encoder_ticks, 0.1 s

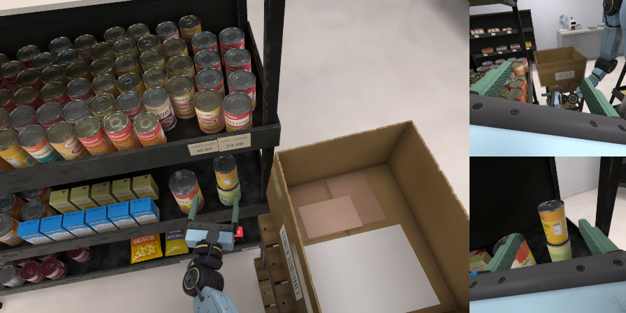R joints -14 8 -20 76 -116 -40 -50, 401 -246 899, 96 -26 -11, -26 -97 0, 95. L joints 26 36 -16 112 122 -74 107, 373 106 1318, -13 -99 -7, -94 15 -31, 110. Torso joints 516. Camera 48 -287 1675, 52 -3 -85, -17 -98 -6
1894,2138,1821,2908,732,1591,1477,95,2347,2461,1871,3323,3441,1211,3270,110,516

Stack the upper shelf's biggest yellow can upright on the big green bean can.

1870,2134,1810,2923,724,1574,1475,95,2347,2461,1871,3323,3440,1211,3270,110,516
